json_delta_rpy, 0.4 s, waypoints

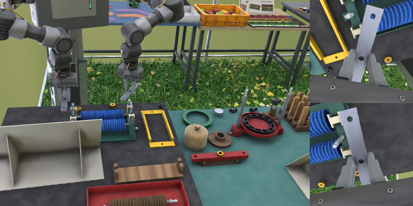R 412 -146 166, 0 0 -100, -31 -95 0, 23. L 472 146 179, 0 0 -100, -75 -66 0, 23. Base. Camera 1658 -414 957, -72 43 -54, 47 88 7

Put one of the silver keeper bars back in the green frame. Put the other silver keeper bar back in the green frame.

{"right": {"position": {"x": 44.3, "y": 20.9, "z": 25.8}, "rotation": {"roll": 0.3, "pitch": 0.0, "yaw": -0.2}, "grip": 0.00}, "left": {"position": {"x": 64.7, "y": -21.5, "z": 13.7}, "rotation": {"roll": -0.2, "pitch": -0.3, "yaw": 30.0}, "grip": 0.00}, "base": {"forward": -0.1, "left": 0.0, "turn_left": 0.1}}
